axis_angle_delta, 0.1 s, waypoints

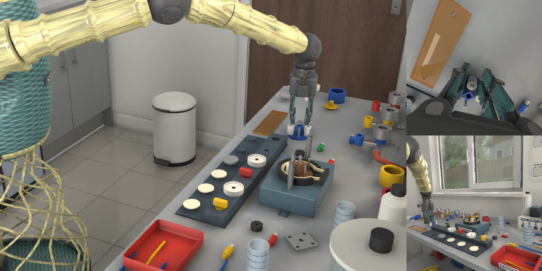R 957 72 38, 1 0 -100, 99 -15 1, 30. Camera 680 -1482 747, -1 90 -45, 100 2 1

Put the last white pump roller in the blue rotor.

position: 0.0 0.0 2.8
